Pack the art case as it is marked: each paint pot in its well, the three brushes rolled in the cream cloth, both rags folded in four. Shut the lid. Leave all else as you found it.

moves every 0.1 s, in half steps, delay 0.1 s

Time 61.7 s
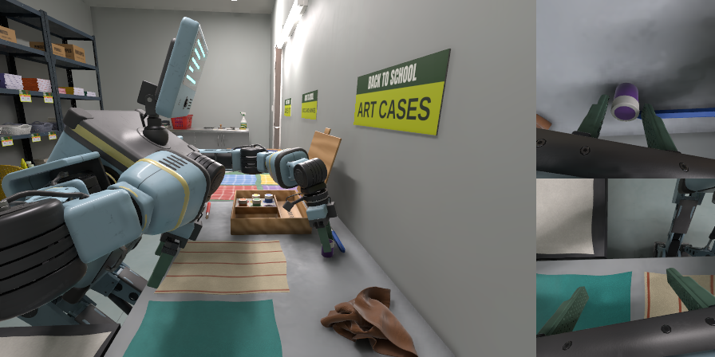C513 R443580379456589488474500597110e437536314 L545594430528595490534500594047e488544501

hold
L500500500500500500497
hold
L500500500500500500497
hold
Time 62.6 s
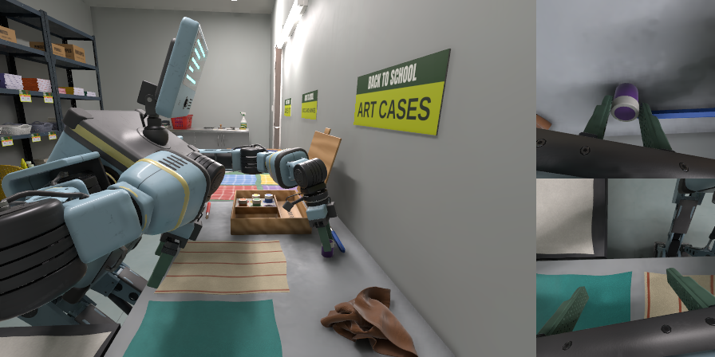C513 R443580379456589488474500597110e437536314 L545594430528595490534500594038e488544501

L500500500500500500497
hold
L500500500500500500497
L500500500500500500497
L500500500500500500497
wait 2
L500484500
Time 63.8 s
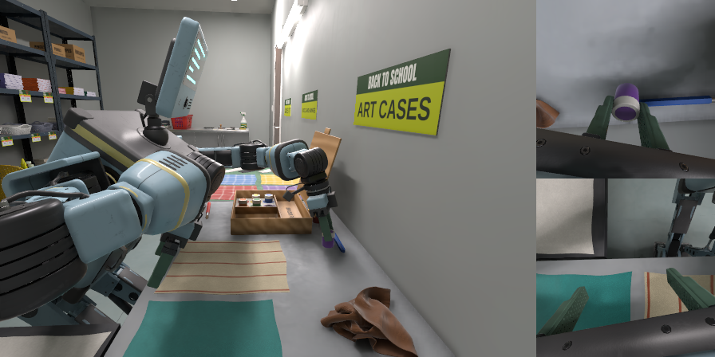C513 R443580379456589488474500597110e437536314 L545584430528595490534500594034e488540500

L480440523501496501500
L464464540500492500500
L450486554500492500500
L443496564500490500500
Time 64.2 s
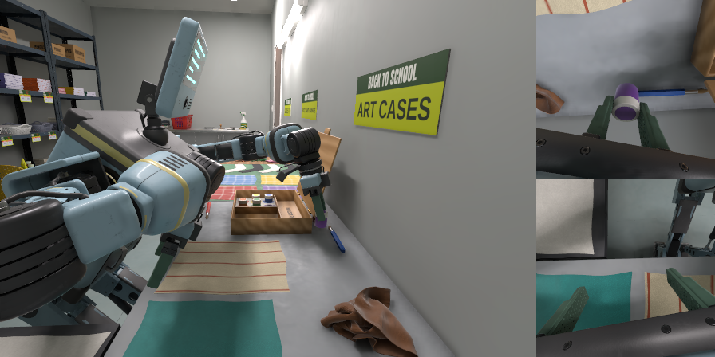C513 R443580379456589488474500597110e437536314 L539573437528595491530500595034e488532506

L441498566500490500500
L439500566501490501500e491492581
L440500567501490501500
L446500570501490501500
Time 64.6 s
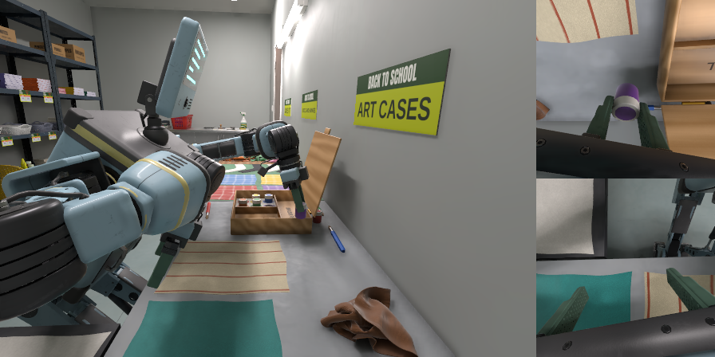C513 R443580379456589488474500597110e437536314 L526572451529595493523500597034e487531525

L453502574500490500500
L466502578500490500500
L474500584500490503500
L480500587500490503500e470504574
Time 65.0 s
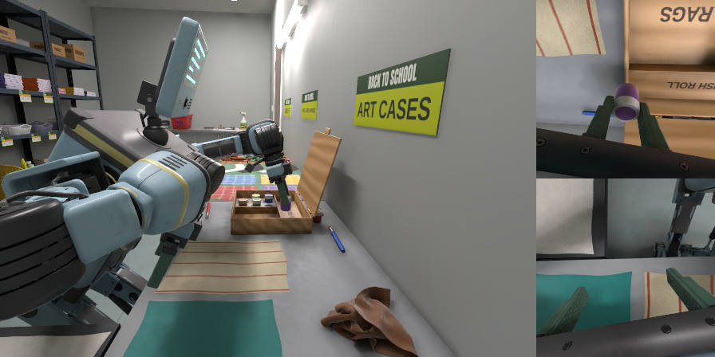C513 R443580379456589488474500597110e437536314 L517572467530595495516500599034e483532542

L481502588501490501500e464500574
L481502588500490500500e460504573
L483500586500490500500e457508570
L483500586501490501500e453508568
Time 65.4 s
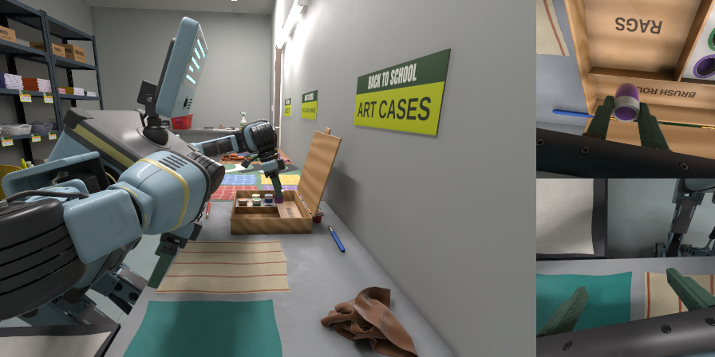C513 R443580379456589488474500597110e437536314 L512572487530595497508500600034e475533559

L483500586501490501500e448510567
L483500586500488500500e444508563
L481500585500488500500
L483504581500490500500
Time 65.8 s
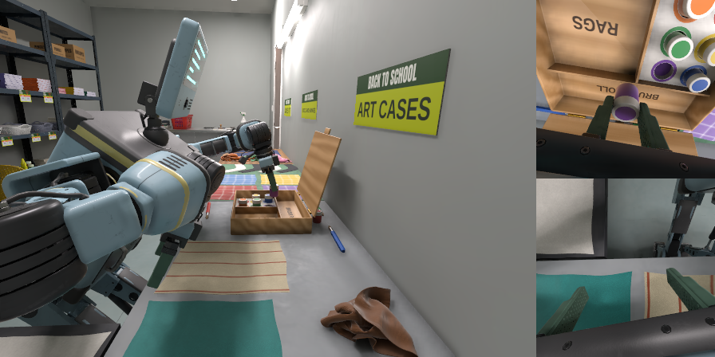C513 R443580379456589488474500597110e437536314 L508572506530595500499500600034e464535574

L485514572500492500500
L491536550
L495556526501498501500
L499554510501498501500
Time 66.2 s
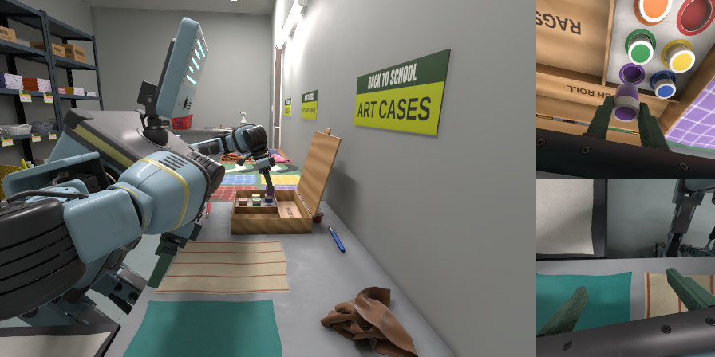C513 R443580379456589488474500597110e437536314 L505578520530595502495500600034e452539584

L500540503
L500522500
hold
hold
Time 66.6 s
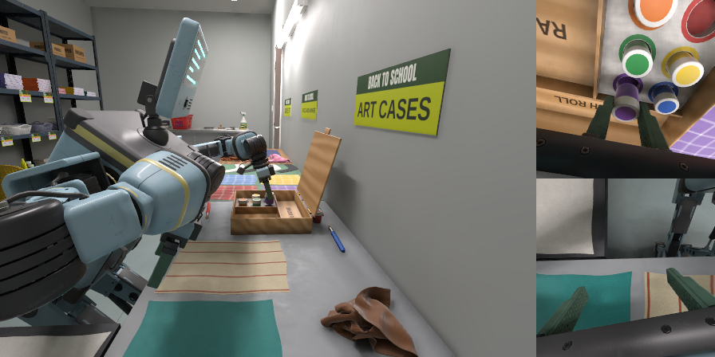C513 R443580379456589488474500597110e437536314 L505585520530595502494500600034e450543585

L500500500
L500502500
L500506500
L500510500
L500512500
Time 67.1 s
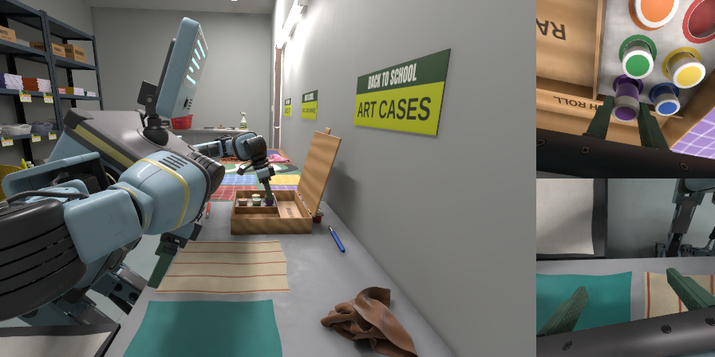C513 R443580379456589488474500597110e437536314 L505586520530595502494500600034e450543585

L500510500
L500510500
L500510500
L500510500
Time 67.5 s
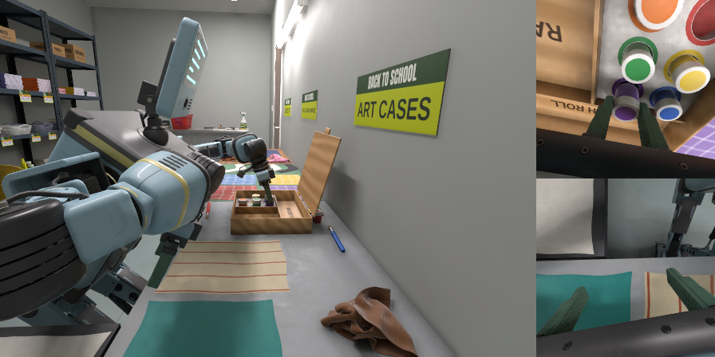C513 R443580379456589488474500597110e437536314 L505589520530595502494500600034e450544585

L500510500e497498503
L500508500e497498503
L500506500e499498501
L500508500
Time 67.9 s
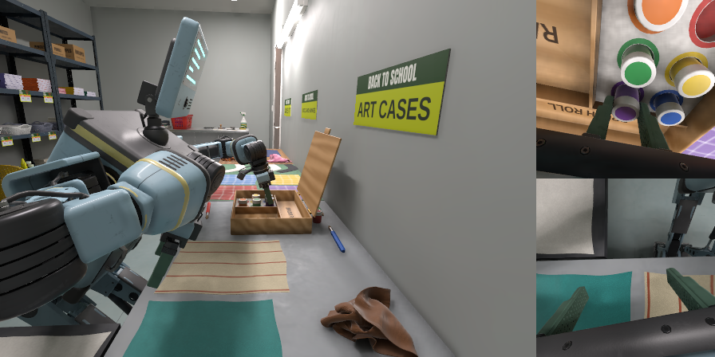C513 R443580379456589488474500597110e437536314 L505591520530595502494500600034e450544585

L500508500
L500508500
L500508500
L500500500
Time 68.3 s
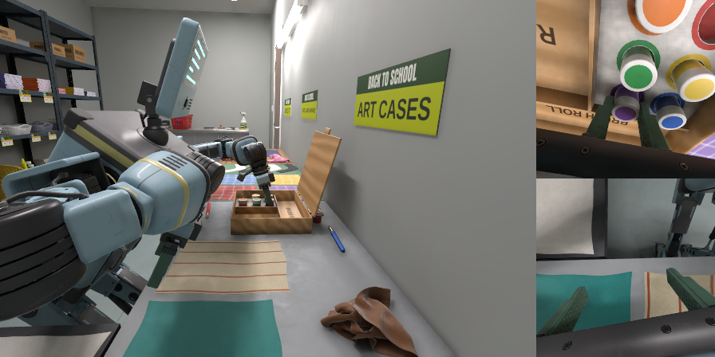C513 R443580379456589488474500597110e437536314 L505592520530595502494500600034e450544585

hold
hold
hold
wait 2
L500500500500500500513
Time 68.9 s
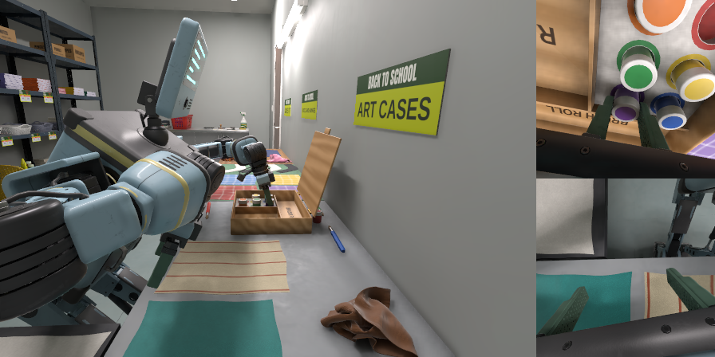C513 R443580379456589488474500597110e437536314 L505592520530595502494500600034e450544585

hold
hold
hold
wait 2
L500484500
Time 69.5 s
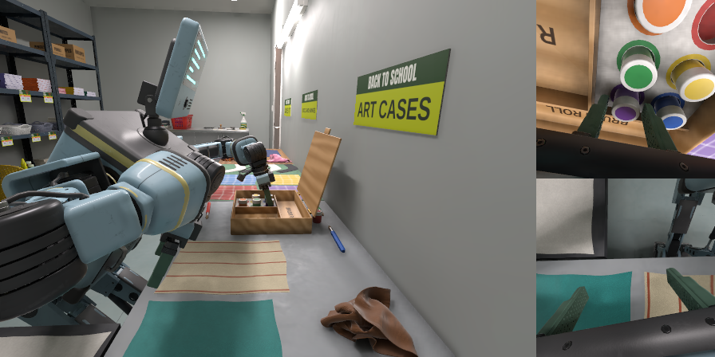C513 R443580379456589488474500597110e437536314 L505592520530595502494500600047e450544585

L500464500
L500442500
L499428501
L500436500
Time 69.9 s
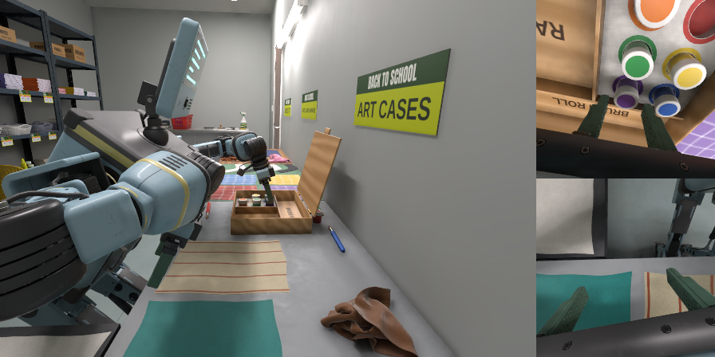C513 R443580379456589488474500597110e437536314 L505585520530595502494500600047e450542585

L500456500
L500478500
hold
hold
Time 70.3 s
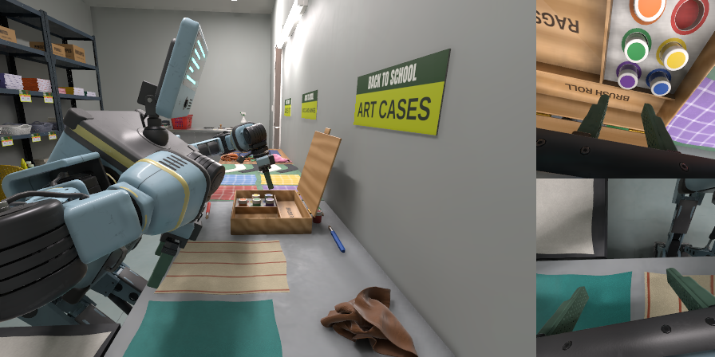C513 R443580379456589488474500597110e437536314 L505574520530595502494500600047e451539584

hold
R504498504501504501460 L501500504500502500497
R510494510503508506460 L502498510501506501500
R520490517504514510460 L502496516503510500497
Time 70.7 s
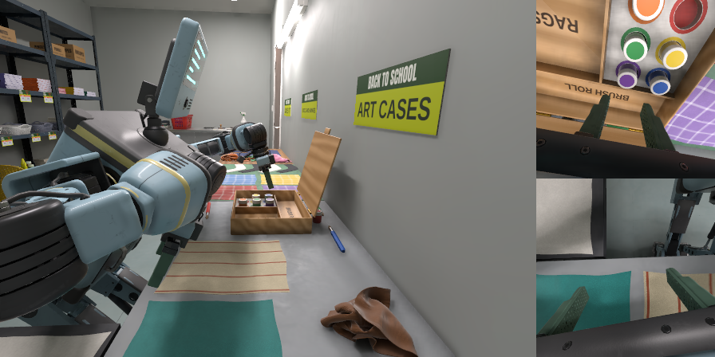C513 R443579379455589490476499597102e437536314 L505574521530595502495499600044e451539584

R527488524507520513460 L503494520504514501500
R530486527507522513460 L503492523504518501497
R531484528507524515500 L503492525506518500500
R533482529507524515500 L503492525506518500496
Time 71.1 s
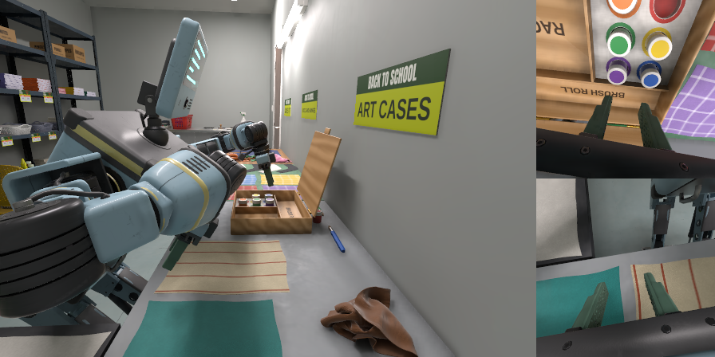C513 R449577385446584501491493599045e441536316 L506573526529596501507496600038e448539586

R533482529509524514500 L503492525504518501500
R533484529509524514500 L503492525504518501500e480494509
R533484529509524514500 L503492525506518500500
R534482531509524514500e516494513 L503492525506518500500
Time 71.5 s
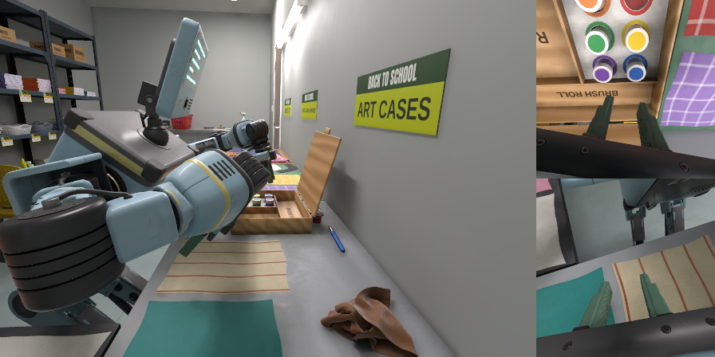C513 R457573391438577517511487599041e445537319 L507571531529596501521493598034e445539588

R536482529507526515500 L503492525504518501500
R536482529507524515500 L502492524504518501500
R534484528509524514500 L503492523506518500500
R534482528509524514500 L505492524506516500500
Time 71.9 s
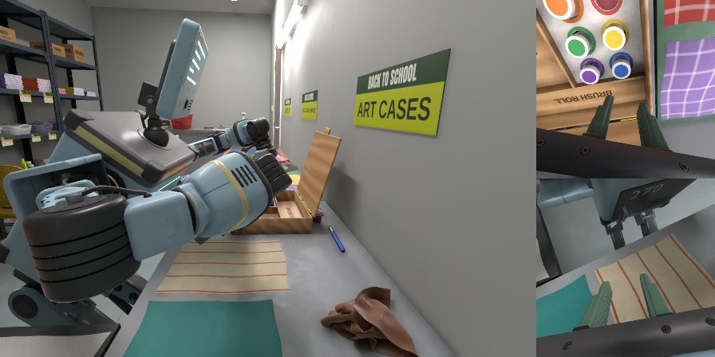C513 R466568399434567535534484593041e450537322 L507569537529596501536489593034e441540590

R536482529509524514500 L503492525506516500500
R537482531509526514500 L503492525506518500500
R536482529507526515500 L503492525506518503500
R536482529507524515500 L503492525506518503500
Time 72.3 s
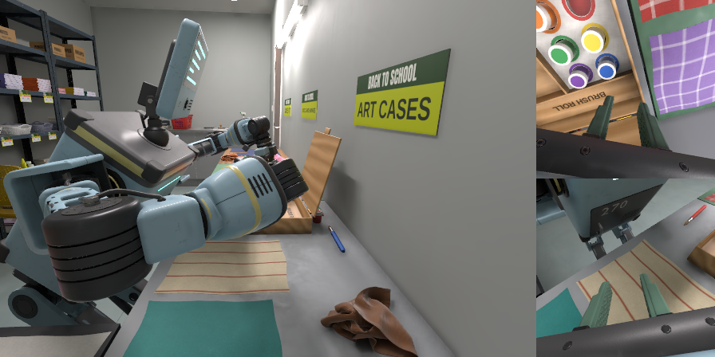C513 R473565404435558550550483585041e452538324 L508567542529596501546485587034e439540591

R539482529509524514500e514500511 L503494525506518500500
R543484533509524514500e516498513 L506496525506518500500
R549486536509524514500e519502515 L507496527506520500500e490496504
R556486540509526514500e524506521 L510498530506522500500
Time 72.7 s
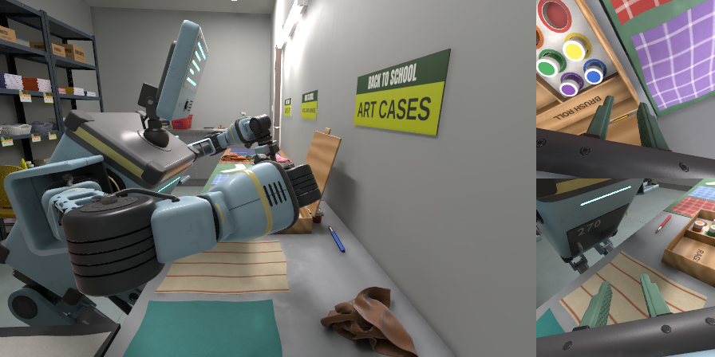C513 R482561412439547564567486573041e455538326 L509566548528596501559482579034e437541592

R558488543509526514500e527506524 L512500528506522500500
R560492545507524515500e526510525 L513504530507520501500e496502501
R563486545509524514500e529510528 L513500530507520501500
R561488543509524514500e526506528 L513500530506522500500
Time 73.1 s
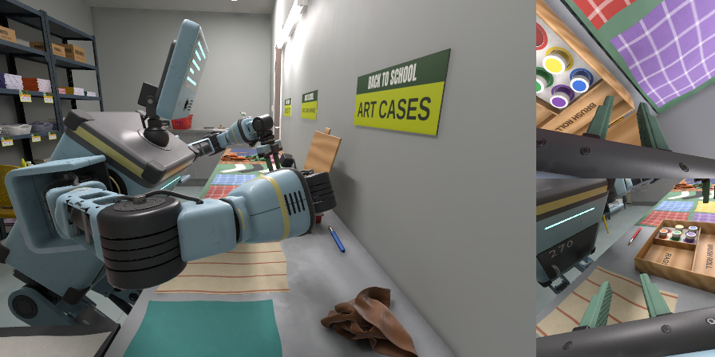C513 R495558421448536577580490559041e461540331 L511566555528596501571479567034e435541592

R561492543507526515500e526510528 L512504528507522501500
R564486543509526514500e522504527 L514500528507522501500
R563492542509524514500 L514502528504522501500
R563490542509524514500 L513500530506522500500
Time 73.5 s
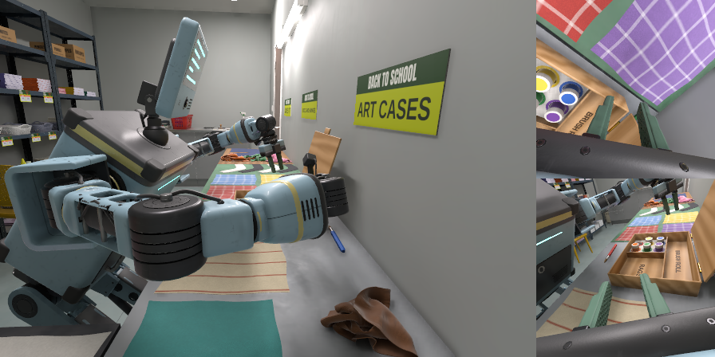C513 R509556431460526588591497542041e466541338 L514566561527596501582477553034e435540593

R563490542507526515500 L512500528506522500500
R563488542507526515500 L512502528507522501500
R564488543509526514500 L513502530507520501500
R566490542509524514500 L513502530506520500500
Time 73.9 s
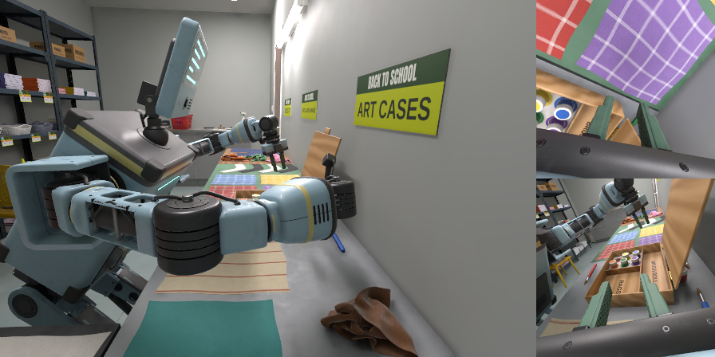C513 R523553440475517595597506524041e471544345 L517567568526597501590475537034e435541593

R564490540509524514500 L513500530506522500500
R564488540509526514500e517498534 L513500530507522501500
R564490540509526514500 L512500528507522501500
R563490539507524513500 L513502527506520500500
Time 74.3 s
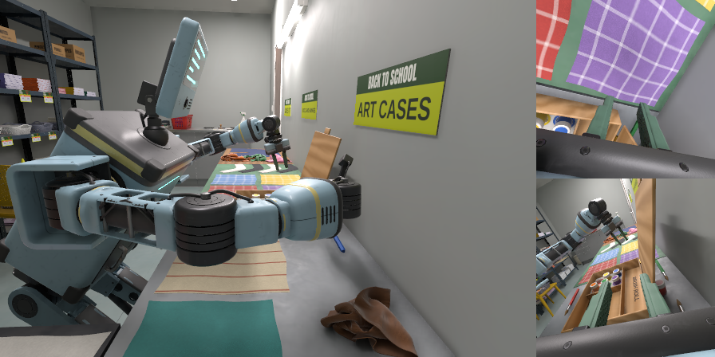C513 R537551449492509599598516507041e476545353 L520567574525597501595475521034e436541592

R557492536506522514500 L512502525506518500500
R543494528506518511500 L509500520504516499500
R528496517504512507500 L506500511503510500500
R514498505 L503500506
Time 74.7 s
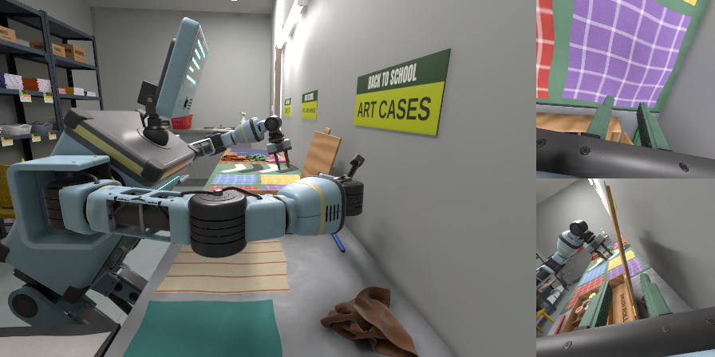C513 R548549456506504600597525493041e479546361 L522567579526597501596474507034e437541592

hold
hold
R499500501
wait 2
R500500508
